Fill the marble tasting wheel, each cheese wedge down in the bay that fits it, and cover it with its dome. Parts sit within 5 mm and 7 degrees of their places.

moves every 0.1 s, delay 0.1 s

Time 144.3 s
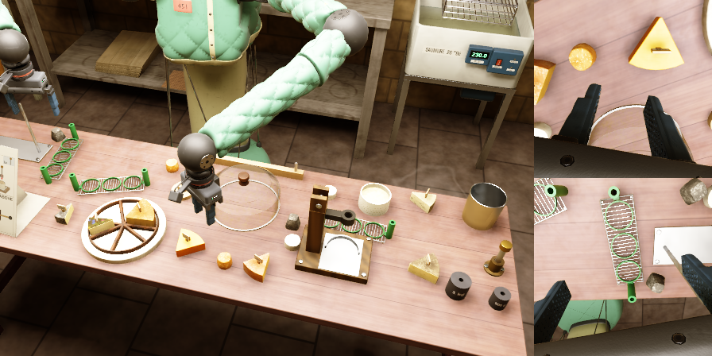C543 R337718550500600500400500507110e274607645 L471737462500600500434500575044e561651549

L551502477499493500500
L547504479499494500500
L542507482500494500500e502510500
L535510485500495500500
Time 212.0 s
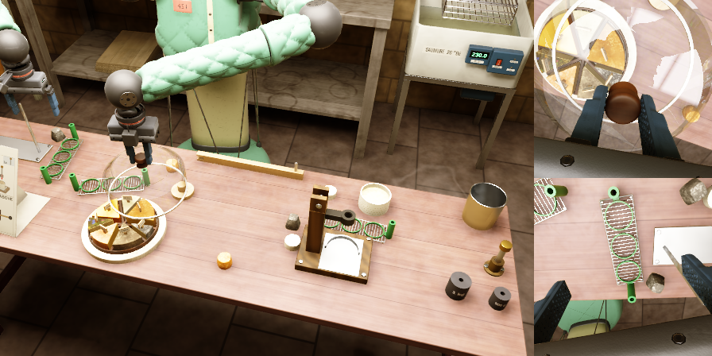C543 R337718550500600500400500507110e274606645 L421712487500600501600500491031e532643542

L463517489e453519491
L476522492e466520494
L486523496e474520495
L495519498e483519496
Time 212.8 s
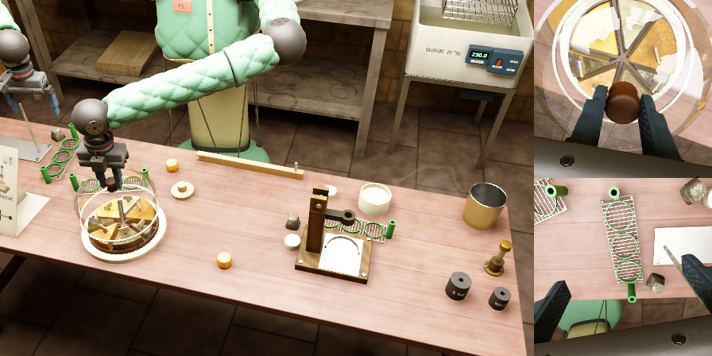C543 R337718550500600500400500507110e274606645 L405727482500600500600500491031e518651539

hold
L501500501
L501505501
L501512501
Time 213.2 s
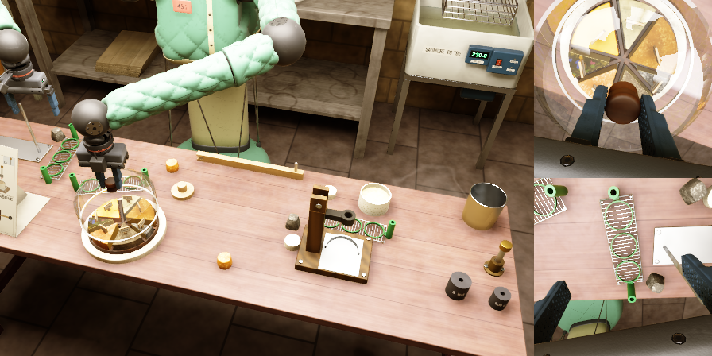C543 R337718550500600500400500507110e274606645 L405728482500600500600500491031e517652539

L501517501
L501520501
L501518501
L501514501
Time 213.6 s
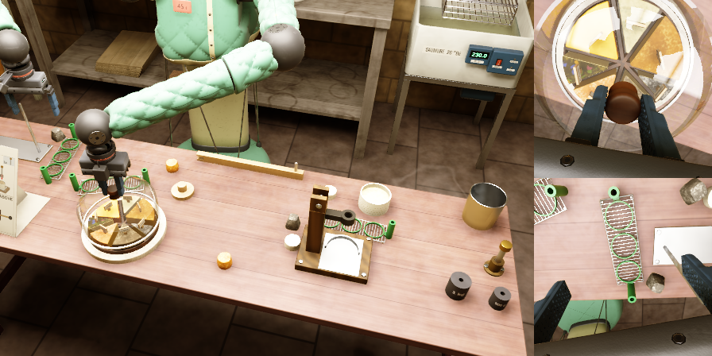C543 R337718550500600500400500507110e274606645 L405736482500600500600500491031e517657538

L501510502
L501506502
L501503501
hold
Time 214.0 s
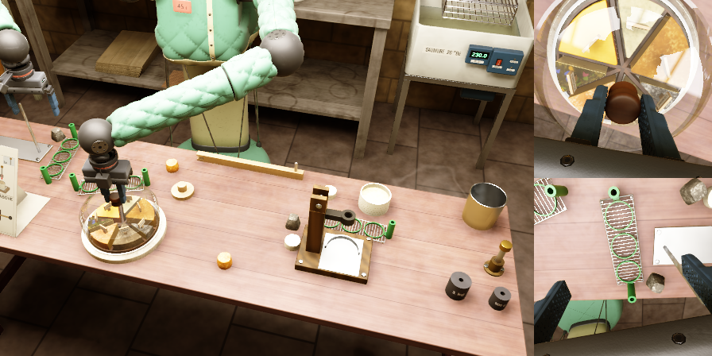C543 R337718550500600500400500507110e274606645 L405741482500600500600500491031e517659538

L501498501
hold
hold
L501499501500500500529
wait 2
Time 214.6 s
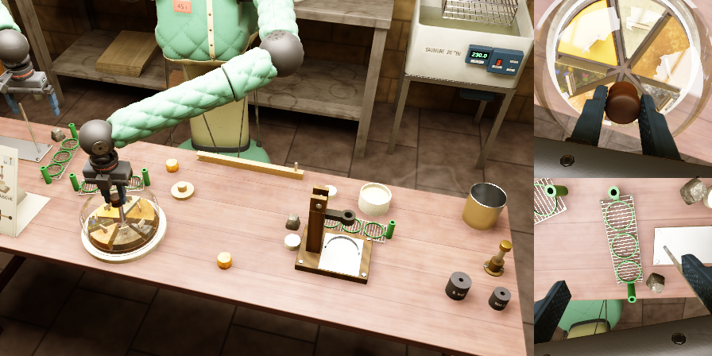C543 R337718550500600500400500507110e274606645 L405741482500600500600500491035e516660538

hold
hold
hold
L501494501
L501485501
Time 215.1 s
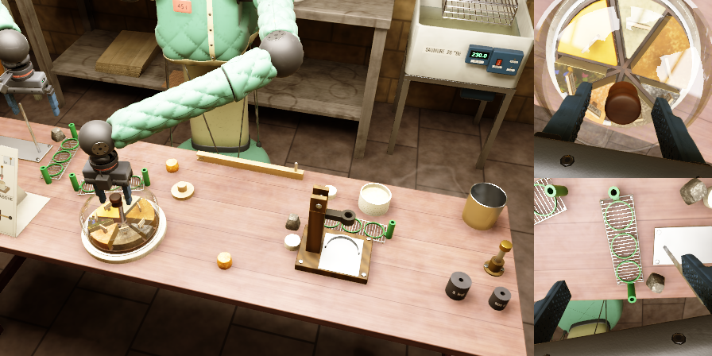C543 R337718550500600500400500507110e274606645 L405741482500600500600500491060e516659538

L502474502
L503466505
L508464515e506482502
L516465529
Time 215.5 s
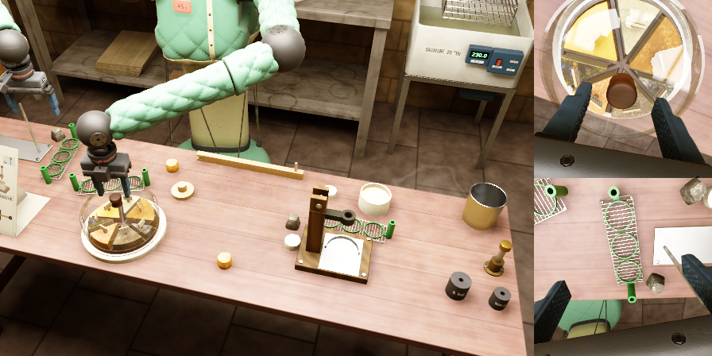C543 R337718550500600500400500507110e274606645 L406731483500600500600500491060e520653539

L522468538
L523471539
L519476534
L515479528
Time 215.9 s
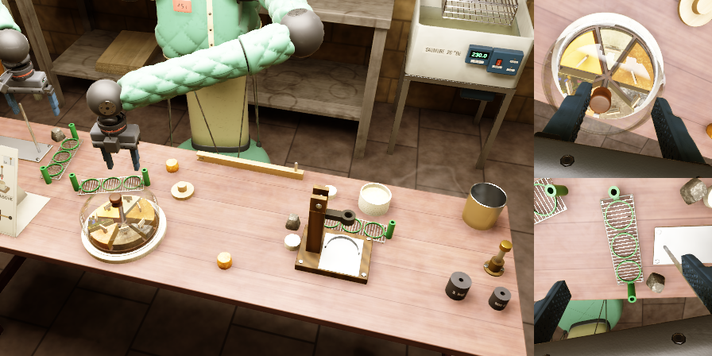C543 R337718550500600500400500507110e274606645 L414719497500600500600500491060e533644542

L512484522
L509488517
L507492511
L504496506
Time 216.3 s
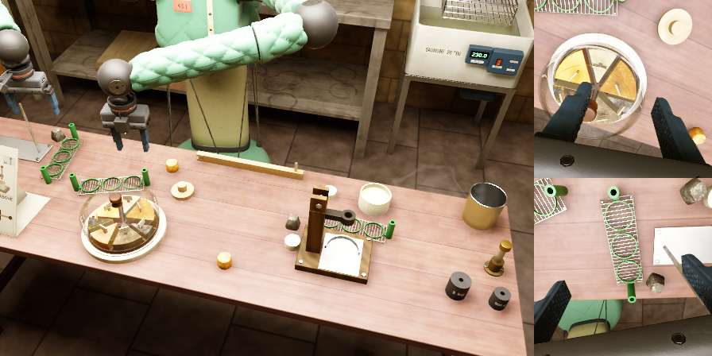C543 R337718550500600500400500507110e274606645 L418713506500600500600500491060e538641543

hold
L500499501
hold
hold
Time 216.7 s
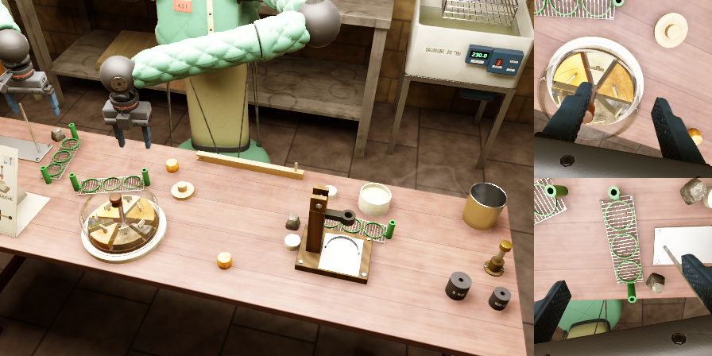C543 R337718550500600500400500507110e274606645 L418713506500600500600500491060e538641543

hold
hold
hold
hold
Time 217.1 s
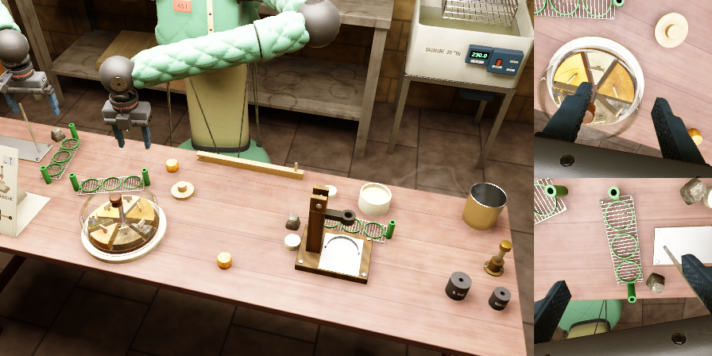C543 R337718550500600500400500507110e274606645 L418713506500600500600500491060e539641543

hold
hold
hold
hold
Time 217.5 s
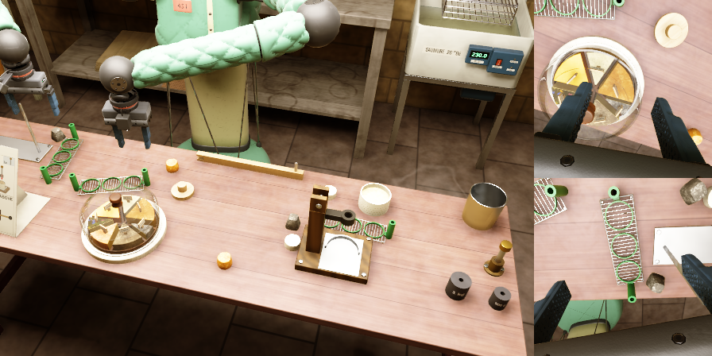C543 R337718550500600500400500507110e274606645 L418713506500600500600500491060e539641543

done
